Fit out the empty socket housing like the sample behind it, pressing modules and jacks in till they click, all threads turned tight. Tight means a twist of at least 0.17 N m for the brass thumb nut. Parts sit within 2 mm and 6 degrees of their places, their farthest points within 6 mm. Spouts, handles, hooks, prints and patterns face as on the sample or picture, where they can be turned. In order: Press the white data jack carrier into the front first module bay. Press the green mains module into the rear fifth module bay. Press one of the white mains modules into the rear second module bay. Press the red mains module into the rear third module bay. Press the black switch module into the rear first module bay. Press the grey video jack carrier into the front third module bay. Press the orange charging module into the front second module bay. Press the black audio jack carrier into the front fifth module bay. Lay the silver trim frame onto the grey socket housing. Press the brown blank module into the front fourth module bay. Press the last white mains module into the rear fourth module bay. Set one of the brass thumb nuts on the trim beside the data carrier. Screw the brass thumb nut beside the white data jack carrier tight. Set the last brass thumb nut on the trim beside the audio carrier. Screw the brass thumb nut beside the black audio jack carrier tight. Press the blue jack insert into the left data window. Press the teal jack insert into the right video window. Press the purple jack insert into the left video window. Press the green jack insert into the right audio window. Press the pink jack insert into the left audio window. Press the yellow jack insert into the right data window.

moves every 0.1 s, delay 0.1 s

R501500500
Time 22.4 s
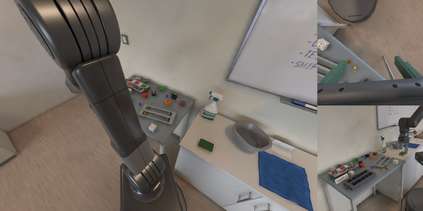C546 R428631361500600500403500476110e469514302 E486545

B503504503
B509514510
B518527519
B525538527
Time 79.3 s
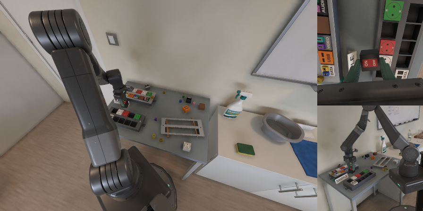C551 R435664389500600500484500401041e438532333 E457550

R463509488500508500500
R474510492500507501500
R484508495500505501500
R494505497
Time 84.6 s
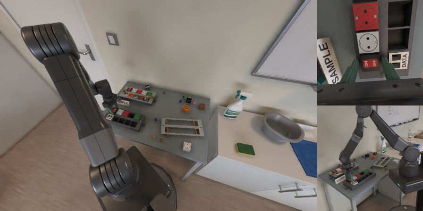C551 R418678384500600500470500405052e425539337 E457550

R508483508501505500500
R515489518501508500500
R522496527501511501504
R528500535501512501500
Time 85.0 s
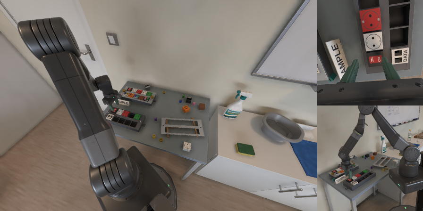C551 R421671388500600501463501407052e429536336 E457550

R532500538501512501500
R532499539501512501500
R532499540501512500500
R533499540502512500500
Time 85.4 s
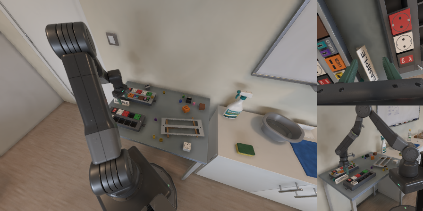C551 R434671404498600502447501415056e437541344 E457550

R533499539502512501500
R532499539502512501500
R532500539501512501500
R532499539501512501500
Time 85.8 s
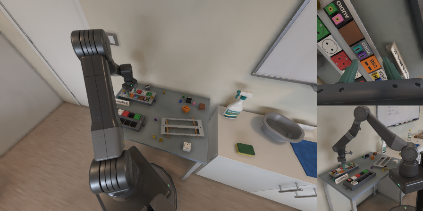C551 R448672422498600504432502427056e445548353 E457550

R532499539502512501500
R532499539502512501500
R531500539501512501500
R528504535501512501500
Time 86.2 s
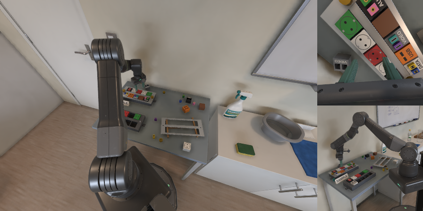C551 R462672440497600506420501440056e453559362 E457550

R524508530501511501500
R518509521501509501500
R511508512502507501500
R505504504
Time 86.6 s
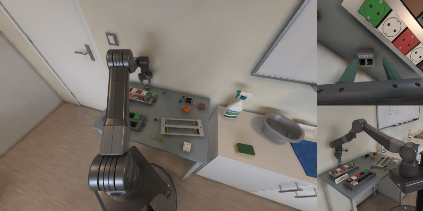C551 R472675453496600507411500454056e459571369 E457550

R501500501
hold
hold
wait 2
R499498498
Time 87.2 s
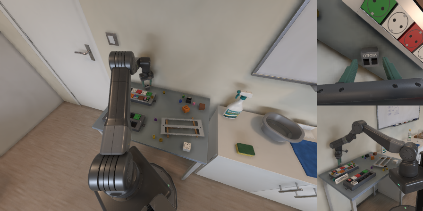C551 R474676455496600509410500457056e460573370 E457550

hold
R500498499
hold
hold
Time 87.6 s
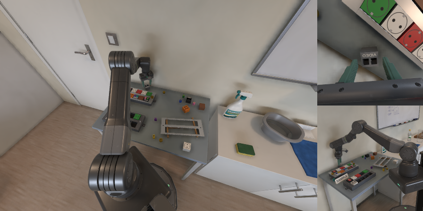C551 R474676455496600509410500457056e460573370 E457550

hold
R500503499
R499507499500499500500
R499509499
R500508499
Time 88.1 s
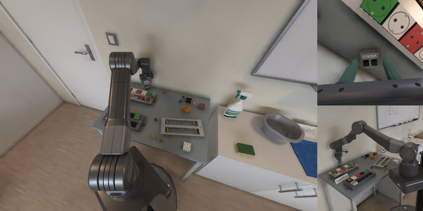C551 R473678455496600508410500456056e460574370 E457550

hold
R500500499
hold
hold
R500499499500500500474
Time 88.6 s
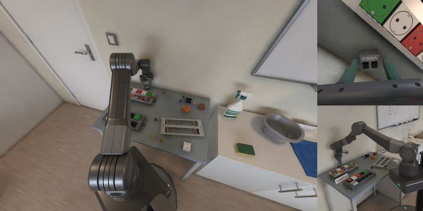C551 R473680455496600508410500456056e460575371 E457550

hold
hold
hold
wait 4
R500493499
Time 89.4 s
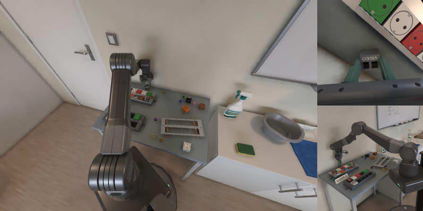C551 R473680455496600508410500456041e460576371 E457550

R500485498
R498474493500502500500
R495467486500505500500
R490467476500507499500
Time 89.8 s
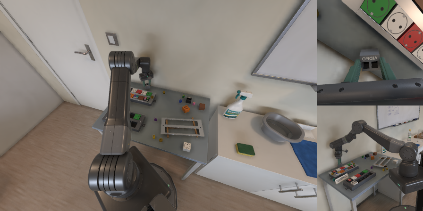C551 R473675454496600508410500457041e460571369 E457550

R486474465499509499500
R482485456499511500500
R480494451500511500500
R479498449500510500500
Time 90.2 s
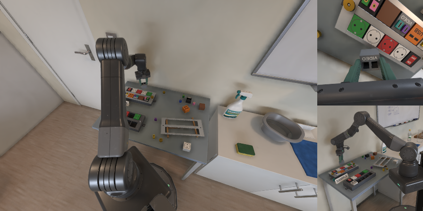C551 R467664440498600508405500470041e456554359 E457550

R479499449499510500500
R479499448499511500500
R479499448500511501500
R479499448500510501500
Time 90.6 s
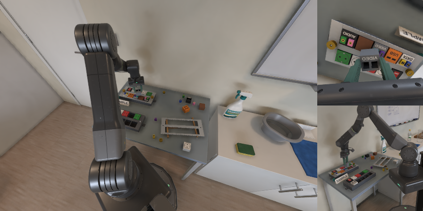C551 R457664416499600509401501487041e450538344 E457550

R479499449500510500500
R479499449500511500500
R479499449500511500500
R479499449500510500500
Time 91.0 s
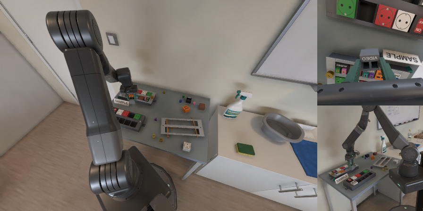C551 R448664394501600509400500504041e444530332 E457550

R479499449500510500500
R480500450500511500500
R481503453500511500500
R484510461500510501500
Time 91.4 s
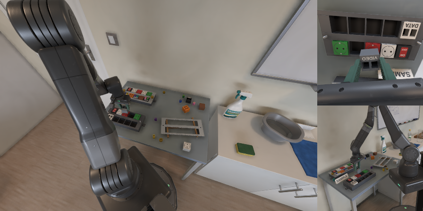C551 R440664375502600510402501517041e440525324 E457550

R488514471500509501500
R494514483499506500500
R497509493
R499504498500501500500
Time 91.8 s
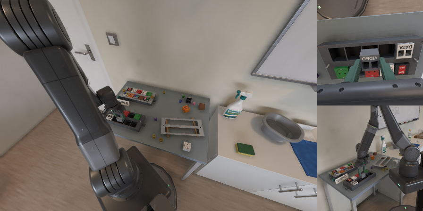C551 R435669362503600509405501530041e434526322 E457550

R500501499
hold
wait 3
R501500500
hold
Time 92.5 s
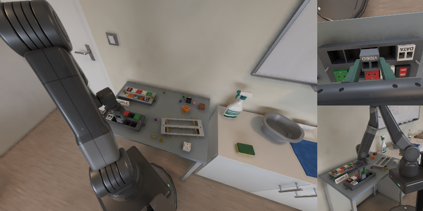C551 R435670362503600509405500530041e433526322 E457550

hold
hold
R500502499
R500505499
R500506499
